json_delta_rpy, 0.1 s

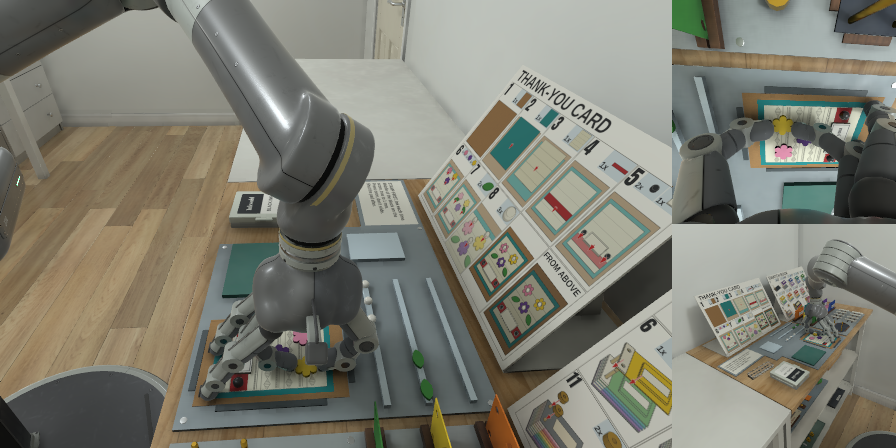R 481 -360 7, -5 2 -100, -93 36 5, 20, tips 0 -25 158, 30 109 169, 0 19 160, -30 109 169. Base. Camera 372 -653 436, 37 73 -57, 90 -43 2

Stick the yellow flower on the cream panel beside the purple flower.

{"arm": {"position": {"x": 0.0, "y": 0.0, "z": 2.0}, "grip": 0.15, "thumb": {"thumb_x": 0.0, "thumb_y": -2.0, "thumb_z": -1.1}, "middle": {"middle_x": 0.0, "middle_y": 3.0, "middle_z": 0.0}}}
